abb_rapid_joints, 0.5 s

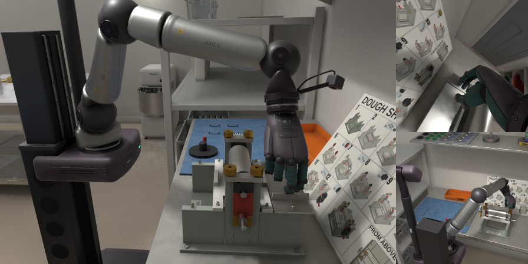R joints 46 42 34 67 -44 70 82, 584 -304 142, 5 27 -96, 3 -96 -27, 18, tips 15 31 125, 24 64 126, 6 64 126, -10 40 66, -21 39 60. Torso joints 575. Base. Camera 450 -843 439, -9 94 -34, 100 8 -2
MoveAbsJ [45.9,42.0,34.1,67.4,-43.9,69.6,82.3], vmax, fine, tool0;
g_MoveTo 17.9;
Set_thumb [15.0,30.8,124.7];
Set_index [23.9,63.7,125.9];
Set_middle [6.1,63.8,125.9];
Set_ring [-9.6,40.0,66.0];
Set_little [-21.3,38.9,59.8];
Set_torso [575.3];
Set_base [0.0,0.0,0.0];

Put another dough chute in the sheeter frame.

MoveAbsJ [46.8,35.0,40.9,78.5,-45.7,63.1,71.4], vmax, fine, tool0;
g_MoveTo 17.4;
Set_thumb [15.1,30.7,124.7];
Set_index [23.9,62.9,125.9];
Set_middle [6.6,63.3,125.3];
Set_ring [-9.7,40.0,65.9];
Set_little [-21.2,38.6,60.0];
